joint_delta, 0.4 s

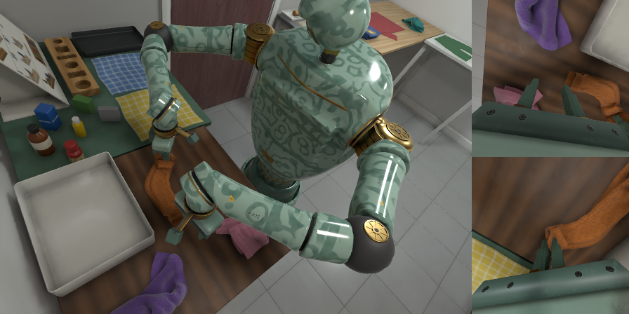R joints 94 41 -91 110 -131 106 -100, 471 -170 54, -4 -1 -100, 69 72 -3, 6. L joints 108 24 -100 90 126 -98 102, 543 93 108, -1 -2 -100, 12 -99 2, 46. Torso joints 229. Base. Camera 714 263 716, -51 -37 -78, -76 62 21

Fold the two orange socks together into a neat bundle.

R543350483330538508345501 B500500500
